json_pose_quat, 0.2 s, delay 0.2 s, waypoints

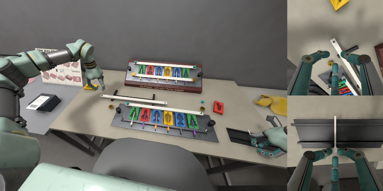R 331 -518 32, 0 0 -100, -57 -82 0, 15, tips 0 -17 145, 13 8 145, -13 8 145. L 529 375 117, 0 0 -100, 100 1 0, 34, tips 0 25 147, 22 -12 147, -22 -12 147. Base. Camera 104 12 542, 68 11 -73, 16 -99 0
{"right": {"position": [0.331, -0.518, 0.032], "rotation": [0.001, 0.955, -0.297, 0.000], "gripper": 0.015, "thumb": [0.000, -0.017, 0.145], "index": [0.013, 0.008, 0.145], "middle": [-0.013, 0.008, 0.145]}, "left": {"position": [0.529, 0.375, 0.117], "rotation": [0.001, -0.704, -0.710, -0.001], "gripper": 0.034, "thumb": [0.000, 0.025, 0.147], "index": [0.022, -0.012, 0.147], "middle": [-0.022, -0.012, 0.147]}, "base": [0.000, 0.000, 0.000]}

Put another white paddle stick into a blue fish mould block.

{"right": {"position": [0.331, -0.519, 0.027], "rotation": [0.001, 0.957, -0.289, 0.002], "gripper": 0.022, "thumb": [0.000, -0.018, 0.147], "index": [0.016, 0.010, 0.147], "middle": [-0.016, 0.010, 0.146]}, "left": {"position": [0.529, 0.375, 0.118], "rotation": [-0.002, -0.707, -0.707, -0.001], "middle": [-0.021, -0.012, 0.147]}, "base": [0.000, 0.000, -0.001]}
